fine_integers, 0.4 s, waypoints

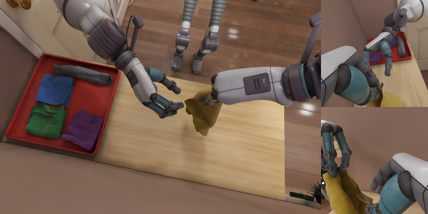R 790 -141 263, -1 83 -56, 97 14 19, 32, tips 21 32 153, 30 84 155, 6 84 155. L 789 -42 343, -21 -6 -98, -29 96 1, 0, tips 18 -49 153, 31 -58 153, 3 -62 155. Base. Camera 980 -177 765, -29 -1 -96, -14 99 3
79044,-14137,26342,-14550,-18534,-9703,3246,2140,3155,15329,2963,8440,15493,582,8442,15475,78856,-4221,34300,4231,-28960,375,0,1795,-4934,15349,3065,-5794,15341,296,-6203,15509,0,0,0

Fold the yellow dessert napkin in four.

79135,-11596,24743,-14226,-19071,-10232,3260,2164,3158,15332,2959,8513,15490,585,8452,15472,78861,-4265,34294,4213,-28966,380,0,2562,-8606,13656,2759,-3687,14324,700,-4910,14838,-11,4,-2
